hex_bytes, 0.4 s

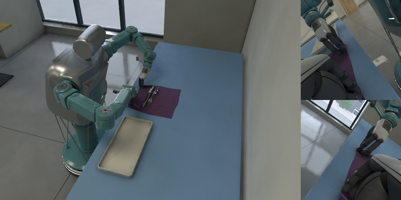R -119 1044 1191, -11 99 9, 39 -4 92, 24, tips 15 14 124, 21 54 126, 4 53 125. L -63 1044 1362, -14 99 -2, 19 5 98, 0, tips 15 -35 125, 21 -49 125, 4 -49 125. Base. Camera 1060, 0 66 76, 100 0 0

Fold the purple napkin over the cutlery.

7E381875F800800800D9F8008008008017BB7F78017BF8027E67FA764800800800FFF83B67573B7DD90077680D8727AC800800800
